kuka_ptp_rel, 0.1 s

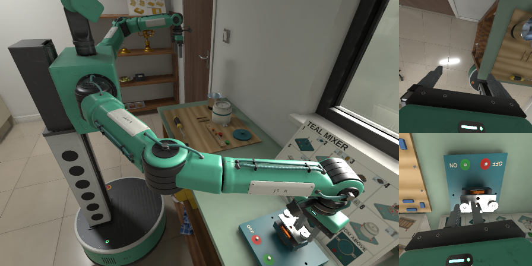R joints 87 69 -87 48 89 -89 150, 573 -771 120, 0 0 -100, -15 99 0, 27. L joints 133 65 -120 94 108 -98 26, 553 457 313, 0 0 -100, 0 -100 0, 110. Torso joints 602. Base. Camera 183 -943 647, 30 77 -57, 94 -35 3

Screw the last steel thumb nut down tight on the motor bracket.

R: PTP_REL {A1 -0.22, A2 0.17, A3 0.53, A4 0.16, A5 -0.18, A6 -0.06, A7 -8.19}
